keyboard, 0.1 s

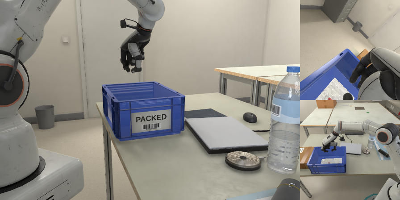R -83 152 1121, 1 100 2, -53 -1 84, 14, tips 24 41 155, 25 92 157, 9 61 105, -14 57 94, -30 55 85. Camera 405, 0 24 97, 100 1 0

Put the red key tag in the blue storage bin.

> a1 s1 x1
